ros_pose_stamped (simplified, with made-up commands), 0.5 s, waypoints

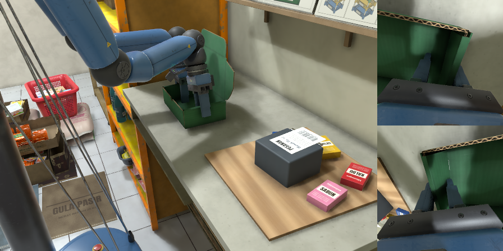R 482 -123 912, -5 -30 -95, 15 94 -31, 30. L 515 79 885, 0 -2 -100, 16 99 -1, 40. Base. Camera -17 -949 1401, 41 77 -48, 86 -50 -6
right_pose: {position: {x: 0.4818, y: -0.1230, z: 0.9123}, orientation: {x: -0.080, y: -0.985, z: 0.154, w: 0.014}}
right_gripper: {position: 0.0297}
left_pose: {position: {x: 0.5147, y: 0.0790, z: 0.8846}, orientation: {x: 0.081, y: 0.997, z: -0.008, w: 0.001}}
left_gripper: {position: 0.0401}
base: {forward: 0.0000, left: 0.0000, turn_left: 0.000}

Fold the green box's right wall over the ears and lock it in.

right_pose: {position: {x: 0.4820, y: -0.1230, z: 0.9110}, orientation: {x: -0.081, y: -0.984, z: 0.157, w: 0.014}}
right_gripper: {position: 0.0198}
left_pose: {position: {x: 0.5142, y: 0.0795, z: 0.8789}, orientation: {x: 0.080, y: 0.997, z: -0.003, w: 0.001}}
base: {forward: 0.0000, left: -0.0002, turn_left: -0.001}
